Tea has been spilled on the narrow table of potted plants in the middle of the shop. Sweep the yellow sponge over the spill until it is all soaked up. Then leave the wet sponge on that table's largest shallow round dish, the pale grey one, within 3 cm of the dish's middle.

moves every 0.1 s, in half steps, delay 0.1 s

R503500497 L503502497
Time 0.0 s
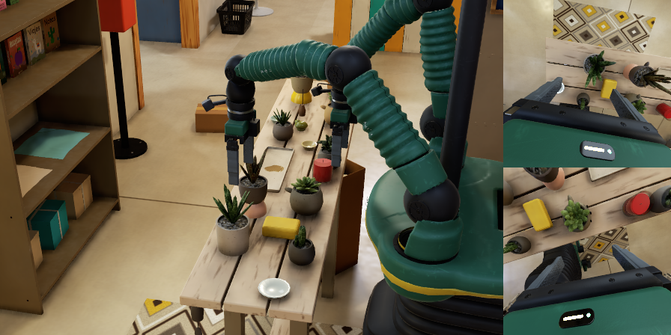C528 R562720682500600500529500596110e606598646 L493704629500600500530500596110e548618577

B499495503
B495483509
B491468517
B488457524
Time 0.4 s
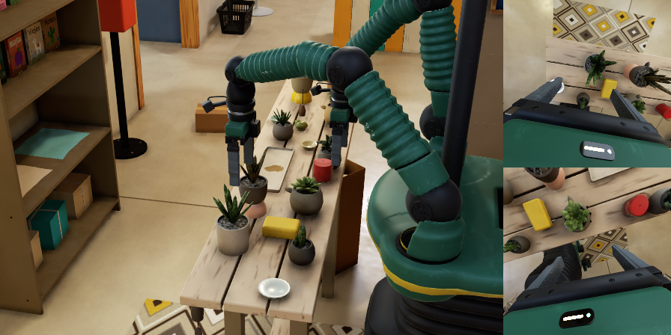C528 R562719683501600501528499596110e607598648 L493704628501600500528499596110e550618579

R510508519 B487452526
B488455525
B490464520
L493502489 B494480512
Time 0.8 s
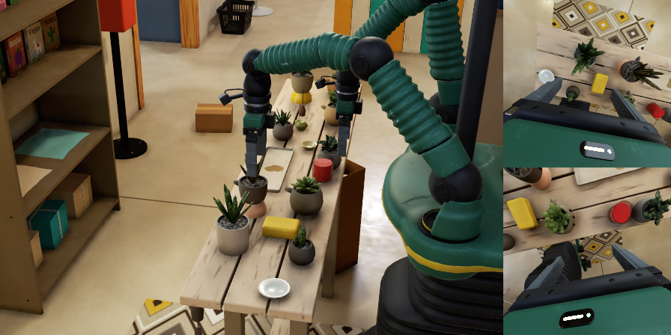C528 R566720698500600499521501598110e612598665 L502704639500600499521501598110e562618591

hold
hold
R497494476
hold
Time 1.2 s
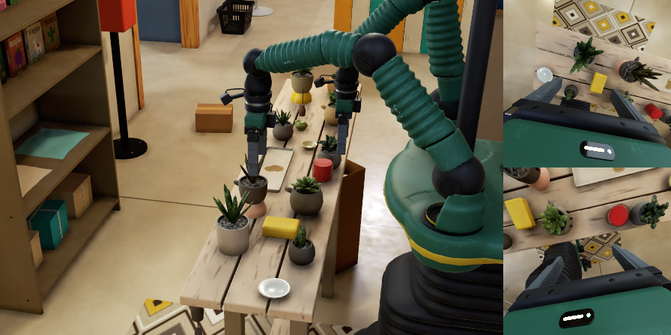C528 R566720700500600500519500598110e614598668 L503704639500600500519500598110e564617593

hold
hold
hold
hold
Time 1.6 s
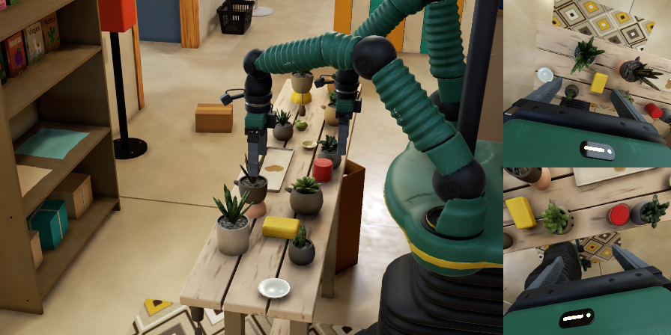C528 R566720700500600500519500598110e613598669 L503704640500600500519500598110e564618594

hold
hold
R490502484 L498500480 B500500500
R478506473500500500497 L494500464
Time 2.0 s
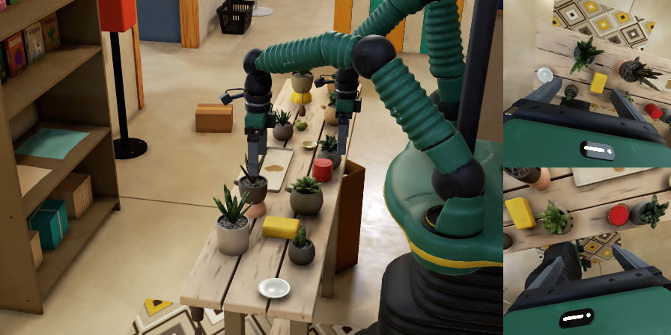C528 R566720700500600500519500598110e614598669 L503704639500600500519500598110e564618594

R458512454 L487502439
R441516437500500500494 L480502415
R430516425 L479502398
R427516419500500500493 L476500393
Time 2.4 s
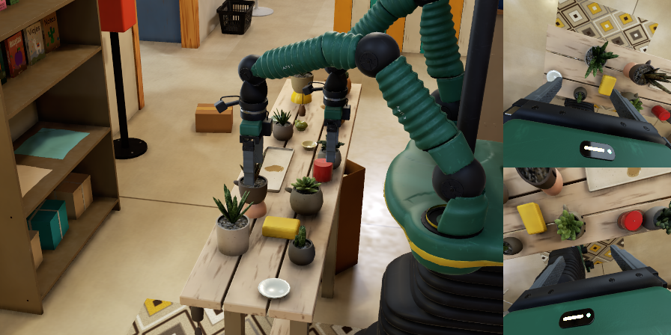C528 R556722690501600500519500598104e608599669 L500704626500600500519500598110e565615589

R427518419 L476500393
R427520422500500503490 L477500394
R427524425 L479500395
R429530426499502502500 L479500395
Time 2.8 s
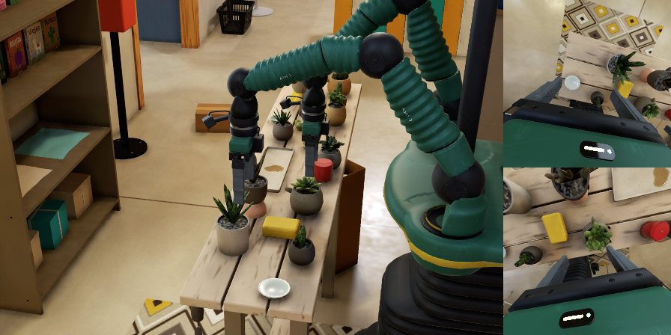C528 R539726673501600500519499598087e596603668 L494704603500600500519500598110e565612580

R431538430 L478502397
R432548434499502502500 L476502395
R443564446 L476502395
R457574461499502504500 L478500397
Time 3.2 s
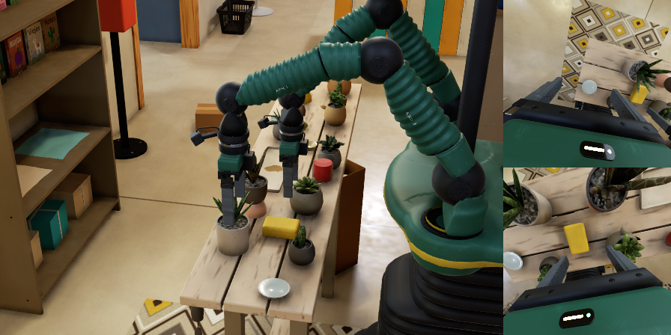C528 R525735659502600500521500598087e581611664 L488704581500600500519500598110e563612572

R477564478 L479500398
R494544492500502503500 L479500398
R500522500 L479500401
L481500408
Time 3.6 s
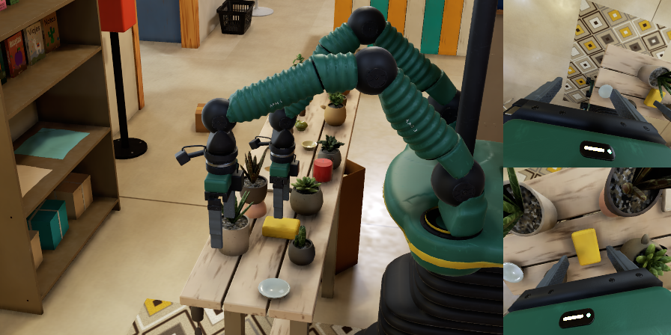C528 R520747655501600500522500597087e571620661 L483704558501600500519500598110e559614564

R503502503 L486500430
R503502503 L492500457
L497500482
L501500496
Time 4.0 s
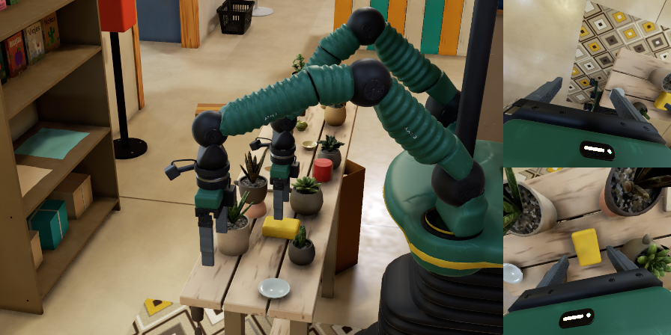C528 R520747654500600500522500597087e571620661 L480704546500600500519500598110e555617558

hold
hold
hold
hold
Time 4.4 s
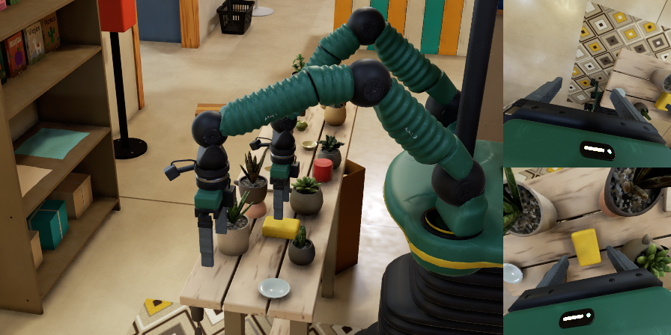C528 R520747655500600500522500597087e571620661 L480704545500600500519500598110e555618558

R503502503 L505500504
L506500505
hold
R503502503
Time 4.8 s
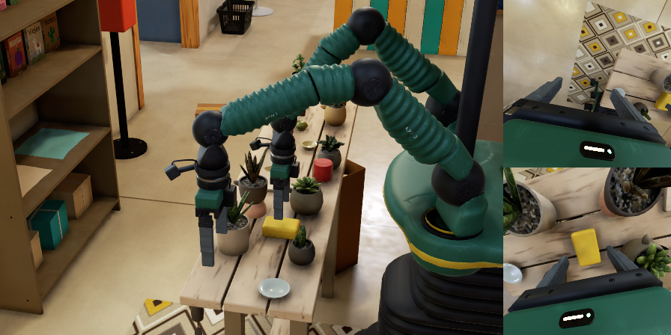C528 R520747655500600500522500597087e571620661 L480704545500600500519500598110e555617558

hold
hold
R503518500
R503536500500500500497
